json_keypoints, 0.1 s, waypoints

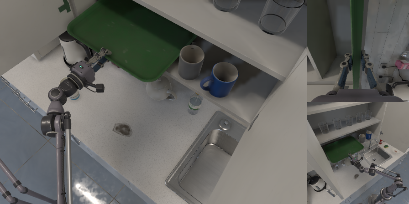R 517 256 538, 100 0 -2, -2 -1 -100, 16. Camera 144 -241 1249, 38 30 -87, 61 -79 0
{"arm": {"points": [396.8, 256.5, 540.9, 517.2, 256.4, 556.0, 516.4, 256.2, 520.5]}}

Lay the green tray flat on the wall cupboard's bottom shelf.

{"arm": {"points": [396.5, 256.7, 539.7, 516.5, 256.5, 549.8, 516.5, 256.4, 529.6]}}
